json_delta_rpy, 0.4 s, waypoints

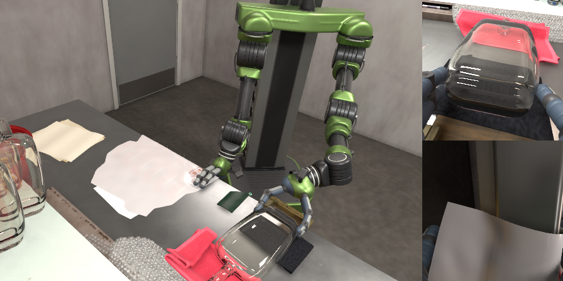R 612 -460 704, 72 -58 -39, 30 -24 92, 125, tips 0 -71 146, 12 72 146, -12 72 146. L 819 -286 806, 69 -63 -35, -67 -74 0, 103, tips 0 60 146, 12 -59 147, -12 -60 147. Camera 1350 -570 1403, -83 13 -55, 11 99 7

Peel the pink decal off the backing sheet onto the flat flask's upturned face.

{"right": {"position": {"x": 1.2, "y": -0.8, "z": 0.2}, "rotation": {"roll": 2.8, "pitch": 3.6, "yaw": 0.1}, "grip": 0.88, "thumb": {"thumb_x": 0.0, "thumb_y": -0.1, "thumb_z": 0.0}, "index": {"index_x": 0.0, "index_y": -6.1, "index_z": 2.3}, "middle": {"middle_x": 0.0, "middle_y": -6.1, "middle_z": 2.1}}, "left": {"position": {"x": 0.7, "y": -0.4, "z": -0.7}, "rotation": {"roll": 0.0, "pitch": 0.0, "yaw": 0.1}, "grip": 0.70, "thumb": {"thumb_x": 0.0, "thumb_y": -9.5, "thumb_z": 0.8}, "index": {"index_x": 0.0, "index_y": 6.0, "index_z": 1.6}, "middle": {"middle_x": 0.0, "middle_y": 10.0, "middle_z": 1.5}}}
